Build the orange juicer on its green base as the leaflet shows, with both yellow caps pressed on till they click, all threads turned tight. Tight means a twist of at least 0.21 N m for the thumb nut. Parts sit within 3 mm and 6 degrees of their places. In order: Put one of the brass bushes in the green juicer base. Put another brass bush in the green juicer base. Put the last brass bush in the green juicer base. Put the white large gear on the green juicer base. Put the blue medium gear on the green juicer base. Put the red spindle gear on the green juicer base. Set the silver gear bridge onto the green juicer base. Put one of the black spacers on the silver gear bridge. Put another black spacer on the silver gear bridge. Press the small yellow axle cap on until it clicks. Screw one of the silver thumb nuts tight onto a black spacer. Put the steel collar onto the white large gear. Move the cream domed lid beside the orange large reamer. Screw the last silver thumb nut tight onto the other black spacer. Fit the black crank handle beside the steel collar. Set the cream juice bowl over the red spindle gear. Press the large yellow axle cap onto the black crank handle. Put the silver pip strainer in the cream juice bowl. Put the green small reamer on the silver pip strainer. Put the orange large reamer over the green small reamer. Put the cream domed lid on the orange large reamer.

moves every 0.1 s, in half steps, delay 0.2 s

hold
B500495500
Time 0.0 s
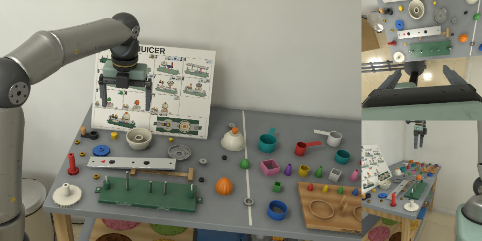C536 R471662486500600500600500490110e423600409

B500483500
B500473500
B500472500
B500483500
hold
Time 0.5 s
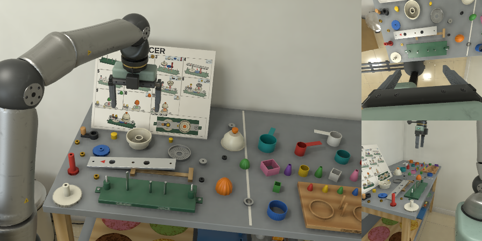C536 R479662485500600500600500490110e430600409

hold
hold
hold
hold
R489574505500496500500
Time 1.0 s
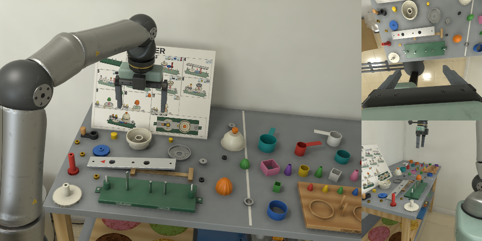C536 R481662485500600500600500490110e434600408

R475642513500490500460
R451638524500482500460
R429600532500474500460
R409586541500466500460
R398586547500460500465
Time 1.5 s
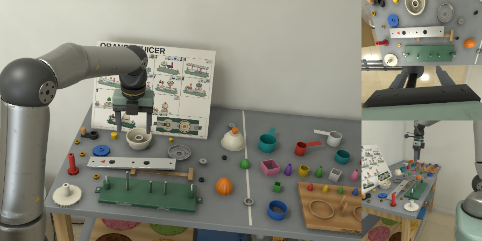C536 R473687489500600500600500500065e434600412

R399586545500460500500
R407586541502466499500
R428586534503472501500
R448586525501480502500
R473582512500490500500
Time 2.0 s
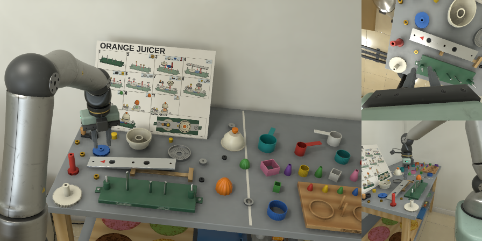C536 R447711501500600500594500535030e433604424

R489576505
R498554501
R500534500
R499516498
hold
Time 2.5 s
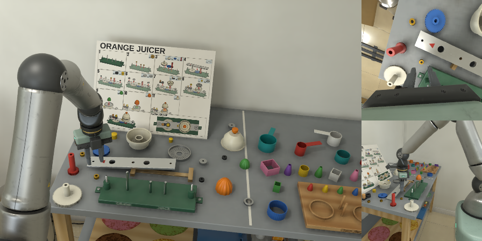C536 R442730503500600500591500541030e433611436

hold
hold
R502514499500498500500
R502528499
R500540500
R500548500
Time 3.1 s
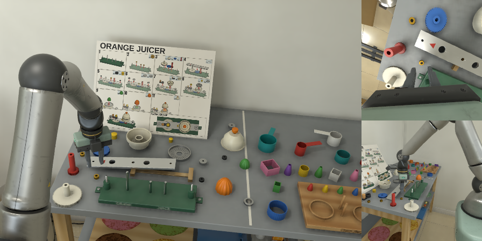C536 R442733503500600500591500541030e434612438

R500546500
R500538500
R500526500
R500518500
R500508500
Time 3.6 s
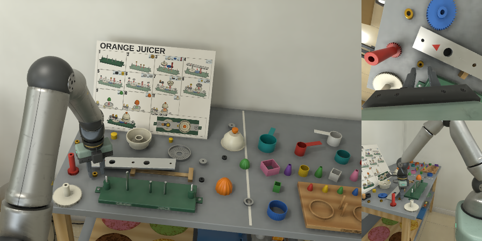C536 R442744503500600500591500542030e435617445

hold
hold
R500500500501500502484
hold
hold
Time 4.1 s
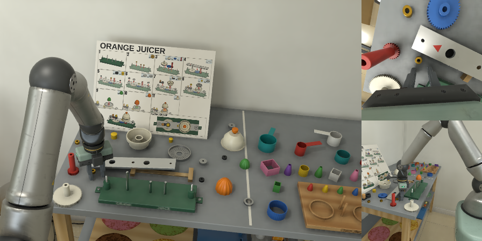C536 R442747503500600500591500542030e435618446

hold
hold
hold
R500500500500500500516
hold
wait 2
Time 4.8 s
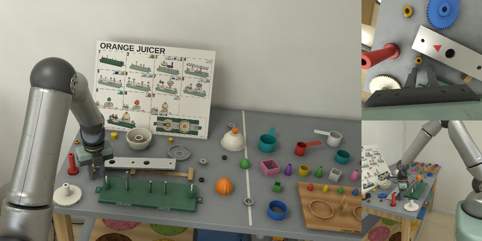C536 R442747503499600500591500542030e436618446

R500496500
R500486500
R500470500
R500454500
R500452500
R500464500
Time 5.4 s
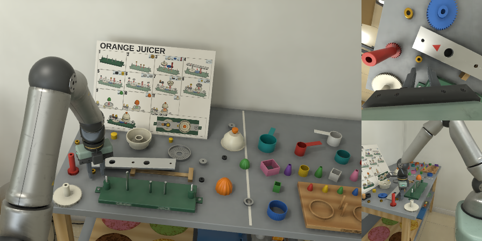C536 R442743503499600500591500542030e436616444

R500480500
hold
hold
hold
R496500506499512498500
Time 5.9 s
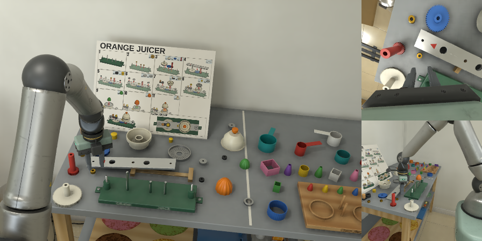C536 R442735503500600500591500542030e435613439

R492502512499524498500
R486510522500540500500
R484518527500554500500
R485526524500546500500
R489528516500530500500
